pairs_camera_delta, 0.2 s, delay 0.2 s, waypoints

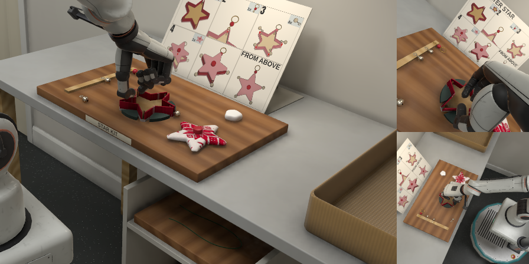R -148 -87 1383, -10 88 46, 60 -31 74, 5, tips 24 47 155, 25 86 157, 9 61 106, -14 57 94, -30 56 84. Camera 656, 8 -88 -47

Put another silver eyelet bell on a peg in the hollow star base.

position x=-71 y=-9 z=+11 rotation rx=-0.5 ry=+7.7 rz=+4.1 grip=+1 thumb thumb_x=+0 thumb_y=+0 thumb_z=+0 index index_x=+0 index_y=+0 index_z=+0 middle middle_x=+0 middle_y=+0 middle_z=+0 ring ring_x=+0 ring_y=+0 ring_z=+0 little little_x=+0 little_y=+0 little_z=+0
